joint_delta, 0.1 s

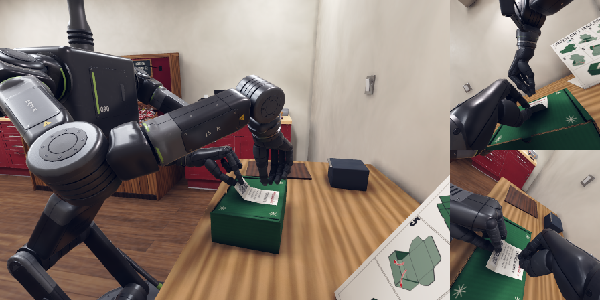R joints 62 28 -50 79 81 -78 -36, 538 -97 976, 0 0 -100, 27 96 0, 0, tips 14 39 124, 21 48 125, 4 49 125, -12 51 121, -28 53 109. L joints 58 7 -95 104 -24 -97 101, 472 -86 962, 69 -12 -71, -72 -11 -68, 0, tips 15 -38 124, 17 -49 125, 6 -45 62, -10 -43 56, -22 -42 51. Torso joints 339. Base. Camera 555 -633 1189, -20 95 -25, 98 21 -2

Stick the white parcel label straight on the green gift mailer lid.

R490499498493496509489500t500503499i500501500m500500500r500500500l500500500 L500500500500500500500501t501495498i501505498m500500501r500501500l501501501 B500500500
